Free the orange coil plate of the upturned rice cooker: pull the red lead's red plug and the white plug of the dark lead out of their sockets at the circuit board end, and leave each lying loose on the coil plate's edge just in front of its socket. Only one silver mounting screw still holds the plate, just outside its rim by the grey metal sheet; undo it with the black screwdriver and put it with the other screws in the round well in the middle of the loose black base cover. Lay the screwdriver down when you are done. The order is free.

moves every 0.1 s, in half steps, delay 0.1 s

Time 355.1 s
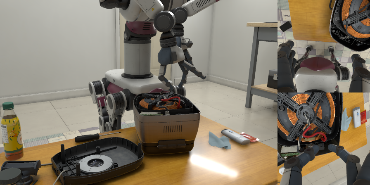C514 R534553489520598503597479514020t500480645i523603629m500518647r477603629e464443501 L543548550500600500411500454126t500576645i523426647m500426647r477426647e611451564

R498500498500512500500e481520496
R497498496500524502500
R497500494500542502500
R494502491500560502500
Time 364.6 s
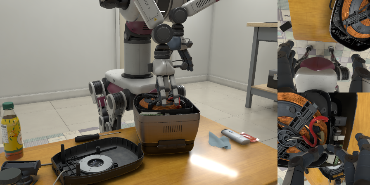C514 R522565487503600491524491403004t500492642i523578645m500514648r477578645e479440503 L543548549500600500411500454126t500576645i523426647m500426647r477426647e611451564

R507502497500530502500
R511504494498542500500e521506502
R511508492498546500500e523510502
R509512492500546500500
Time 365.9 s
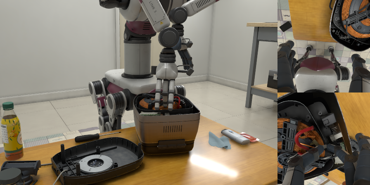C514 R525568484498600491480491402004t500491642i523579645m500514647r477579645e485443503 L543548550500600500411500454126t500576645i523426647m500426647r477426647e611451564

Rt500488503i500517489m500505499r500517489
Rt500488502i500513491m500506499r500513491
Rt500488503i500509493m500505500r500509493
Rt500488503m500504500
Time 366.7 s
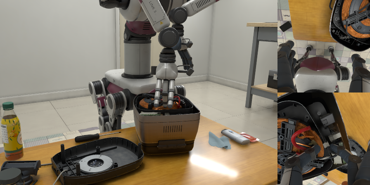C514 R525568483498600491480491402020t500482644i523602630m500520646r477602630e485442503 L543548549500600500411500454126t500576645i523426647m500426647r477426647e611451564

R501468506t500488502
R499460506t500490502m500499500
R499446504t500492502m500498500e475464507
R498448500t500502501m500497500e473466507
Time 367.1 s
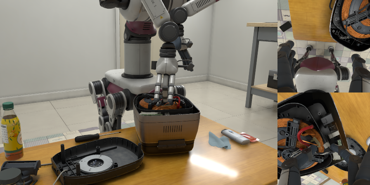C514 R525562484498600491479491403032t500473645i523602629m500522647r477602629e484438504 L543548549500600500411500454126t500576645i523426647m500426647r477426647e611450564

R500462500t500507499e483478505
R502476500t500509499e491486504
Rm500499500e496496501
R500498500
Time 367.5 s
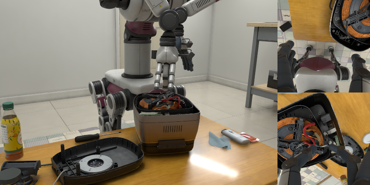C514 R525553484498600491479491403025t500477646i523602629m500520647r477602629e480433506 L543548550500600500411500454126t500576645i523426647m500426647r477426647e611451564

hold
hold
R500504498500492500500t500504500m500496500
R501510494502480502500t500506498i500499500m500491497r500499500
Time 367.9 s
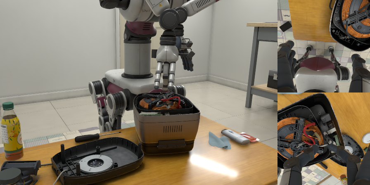C514 R525553484498600491480491402022t500479645i523602629m500519647r477602629e479433505 L543548550500600500411500454126t500576645i523426647m500426647r477426647e611451564

R502516489504464501500t500503500i500500499m500497500r500500499
R502522487506450501500t500507498i500499500m500491497r500499500
R503528485508438500500t500500501i500502499m500502501r500502499e471552479
R503530485511432502500t500499500i500501500r500501500e474556481
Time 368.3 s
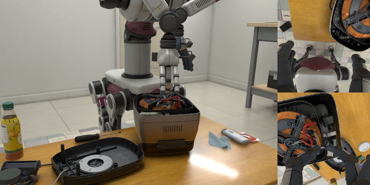C514 R526557482499600494509494401009t500485644i523601630m500512645r477601630e476441502 L543548550500600500411500454126t500576645i523426647m500426647r477426647e611451564

R502528487508442500500i500501500r500501500e481548485
R502522491504458499500
R501520496502476500500
R502520498
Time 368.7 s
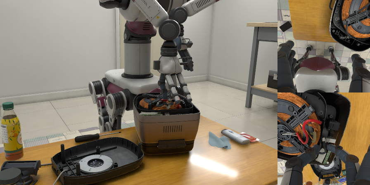C514 R526562480500600499545499411014t500483645i523602629m500515646r477602629e473449500 L543548550500600500411500454126t500576645i523426647m500426647r477426647e611451564

R500522498500498500500
R500520498
R500518500
R500516500
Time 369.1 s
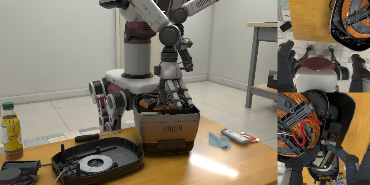C514 R526566480500600500547500412015t500483645i523602630m500515646r477602630e474451499 L543548550500600500411500454126t500576645i523426647m500426647r477426647e611451564

R500510500
Rt500504500m500496500
hold
Rt500504500m500496500
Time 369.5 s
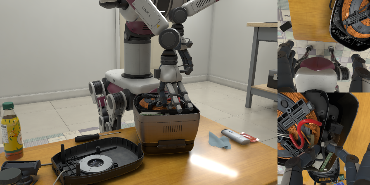C514 R526569480500600500547500412012t500484645i523602630m500514646r477602630e475452499 L543548550500600500411500454126t500576645i523426647m500426647r477426647e611451564

Rt500504500m500495500
Rt500504500
Rt500504500m500495500
Rt500505500m500500499
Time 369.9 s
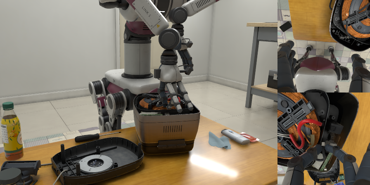C514 R526569480500600500547500412005t500487645i523602630m500510647r477602630e475452499 L543548550500600500411500454126t500576645i523426647m500426647r477426647e611451564

Rt500503500
Rt500508496i500499500m500487494r500499500
Rt500513493i500496503m500476489r500496503
Rt500509496i500493506m500482493r500493506
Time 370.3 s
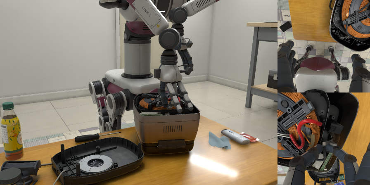C514 R526569480500600500547500412003t500490645i523600631m500510647r477600631e475452499 L543548550500600500411500454126t500576645i523426647m500426647r477426647e611451564

Rt500509496i500493505m500482493r500493505
Rt500510495i500495504m500482492r500495504
Rt500511495i500496503r500496503
Ri500495503m500481491r500495503
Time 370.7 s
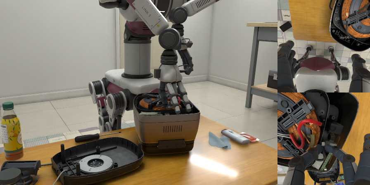C514 R526569480500600500547500412003t500489645i523591638m500509647r477591638e475452499 L543548550500600500411500454126t500576645i523426647m500426647r477426647e611451564

Ri500497502r500497502
R500498500500496500500t500512494m500480490
R500496502500488500500t500513494i500498501m500479490r500498501
R499494504500474500500i500498501r500498501
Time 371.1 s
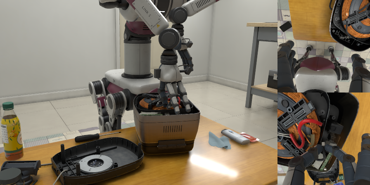C514 R526568480500600500551500414002t500489645i523588641m500509647r477588641e475452499 L543548550500600500411500454126t500576645i523426647m500426647r477426647e611451564

R498492509500460500500t500514494m500478489
R496492511500450500500t500514493i500497501r500497501e484500499
R494494513500446502500t500515492m500476487e482502500
R492494514500446502500t500517491i500497502m500473485r500497502
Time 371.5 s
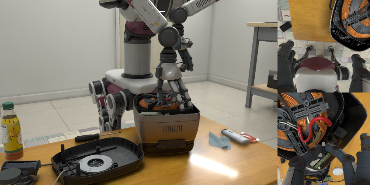C514 R525567482500600500577500436002t500489645i523584642m500509647r477584642e472452499 L543548550500600500411500454126t500576645i523426647m500426647r477426647e611450564

R492492514500444500500t500519490i500495502m500470483r500495502
R490490512500444500500t500521489i500496502m500468481r500496502
R488490512500444500500i500498501r500498501
R486492513500446502500i500498501r500498501e480498500
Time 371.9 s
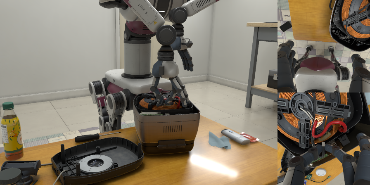C514 R523565484500600499596500472002t500489645i523580644m500509647r477580644e469450499 L543548549500600500411500454126t500576645i523426647m500426647r477426647e611451564

R486494513500448502500
R488494511500456500500
R491494508500468500500
R493496507502480502500m500469481r500499500
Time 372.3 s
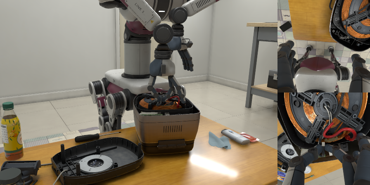C514 R521564486500600499600500502002t500489645i523580645m500509647r477578645e466450499 L543548549500600500411500454126t500576645i523426647m500426647r477426647e611451564

R497498505
R499498504500502500500
R500498502500510500500
R504500501500518500500
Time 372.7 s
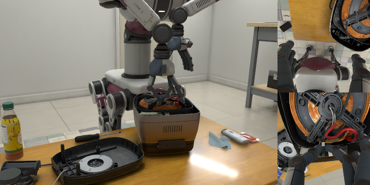C514 R521564486500600500600500505002t500489645i523581644m500509647r477577645e465450499 L543548549500600500411500454126t500576645i523426647m500426647r477426647e611450564

R508500498500530502500
R511500496500540502500e514504499
R513502495500546500500e514504499
R513506493498546500500i500499500e516506499
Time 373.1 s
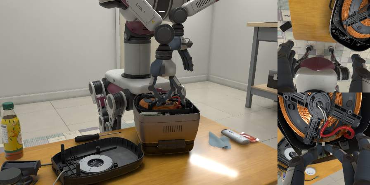C514 R523565485500600500598500479002t500489645i523579645m500509647r477577645e468451499 L543548550500600500411500454126t500576645i523426647m500426647r477426647e611450564

R511510492498544500500e518506499
R509510494500536500500
R507508495500524500500
R504504497500514500500
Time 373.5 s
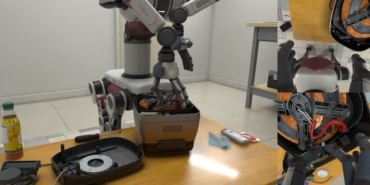C514 R525567484500600500590500456002t500489645i523578645m500509647r477577645e471452499 L543548550500600500411500454126t500576645i523426647m500426647r477426647e611451564

hold
R500500500
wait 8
Rt500517491i500503499m500473484r500503499
Rt500507496i500512494m500487493r500512494
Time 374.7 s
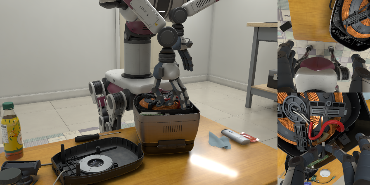C514 R525567483500600500588500453002t500489645i523578645m500509647r477578645e471452499 L543548550500600500411500454126t500576645i523426647m500426647r477426647e611451564

Rt500497500i500518490m500502499r500516491
Rt500494500i500518488m500507500r500514492
Rt500493500i500515489m500509500r500513491
Rr500511491
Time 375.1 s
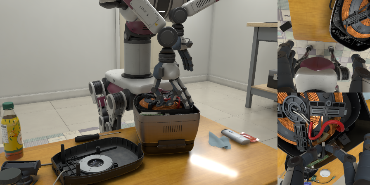C514 R525567483500600500588500453009t500486645i523596635m500512646r477594636e471452499 L543548550500600500411500454126t500576645i523426647m500426647r477426647e611451564

Rt500497500i500507494m500503500r500506495
Ri500504496r500504496
R500496500i500502498m500499501
R500486500
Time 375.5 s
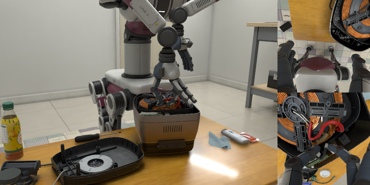C514 R525567484500600500588500453017t500483644i523602629m500517646r477600631e471452499 L543548550500600500411500454126t500576645i523426647m500426647r477426647e611451564

R500476500t500500501m500499500
R500470500r500502498
R500462500
R500450500
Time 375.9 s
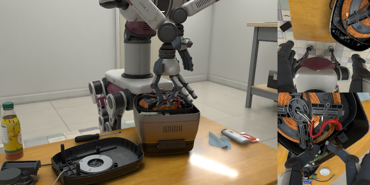C514 R525562483500600500588500453016t500482645i523603629m500516647r477599633e469448500 L543548550500600500411500454126t500576645i523426647m500426647r477426647e611451564

R500452502
R500462500r500503498e485482505
R500478500
Rr500504496
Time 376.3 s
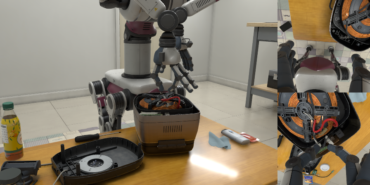C514 R525553484500600500588500453016t500482645i523603629m500516647r477598633e467443501 L543548550500600500411500454126t500576645i523426647m500426647r477426647e611451564

Rr500503497
hold
hold
R499504496503506495500
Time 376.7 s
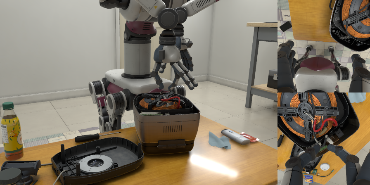C514 R525552484500600500588500453016t500482645i523603629m500516647r477602629e466443501 L543548550500600500411500454126t500576645i523426647m500426647r477426647e611451564

R499512494511512492500
R496522489519520484500
R495530485526528479500
R495532485528530478500
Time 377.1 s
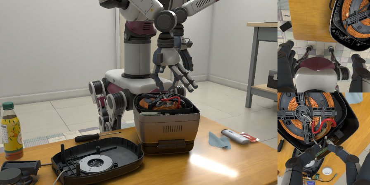C514 R525556482508599510583499444016t500482645i523603629m500516647r477602629e460451499 L543548550500600500411500454126t500576645i523426647m500426647r477426647e611451564

R495530487526528479500
R496528491517520484500
R497526494511512492500
R502522498
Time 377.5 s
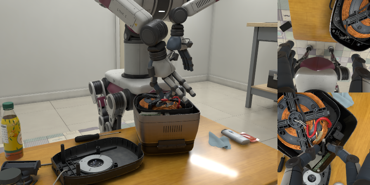C514 R524562480523595523572500430016t500482645i523603629m500516647r477602629e454461498 L543548550500600500411500454126t500576645i523426647m500426647r477426647e611451564

R500520500
R500518500500500498500
R500516500
R500510500
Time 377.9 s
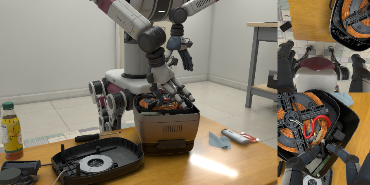C514 R524565480524594524571500429016t500482645i523603629m500516647r477602629e455463498 L543548550500600500411500454126t500576645i523426647m500426647r477426647e611451564

Rt500505500m500496500
R500500500t500506500m500495500
hold
Rt500506500m500495500
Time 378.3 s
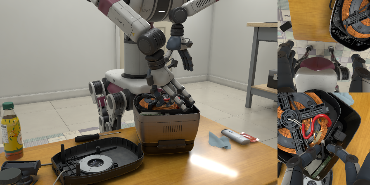C514 R524567480525594524571500429009t500486645i523603629m500513647r477602629e455464498 L543548550500600500411500454126t500576645i523426647m500426647r477426647e611451564

Rt500506499m500495500
Rt500506499m500495500
Rt500507499m500494499
Rt500505499m500493499
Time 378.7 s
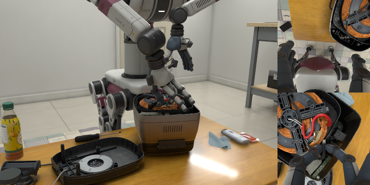C514 R524567480525594524571500429003t500489646i523603629m500510647r477602629e455464498 L543548550500600500411500454126t500576645i523426647m500426647r477426647e611451564

Rt500507497i500499501m500490496
Rt500520490i500495504m500471484r500496504
Rt500531481i500494505m500457469r500494505
Rt500534478i500494505m500454463r500494505
